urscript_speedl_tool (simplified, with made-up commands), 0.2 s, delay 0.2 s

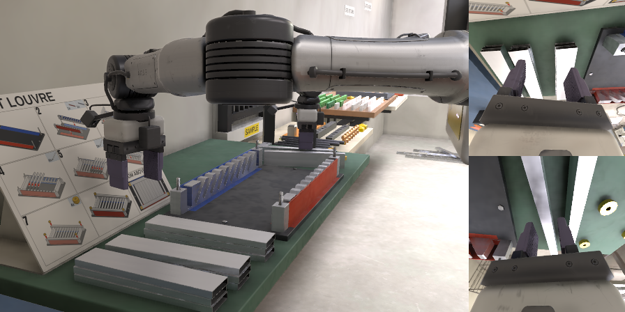R 210 297 1458, 0 100 0, 9 0 100, 36. L -167 239 865, 0 100 0, 62 0 78, 66. Base. Camera 365, 0 23 97, 100 -2 0

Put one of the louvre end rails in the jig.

right: speedl(in_tool([0.000, -0.002, 0.086, 0.00, 0.00, 0.00]), a=5)
right: rq_move(191)
left: speedl(in_tool([0.000, 0.000, 0.000, 0.00, 0.00, 0.00]), a=5)
left: rq_move(76)
set_base([0.000, 0.000, 0.00])
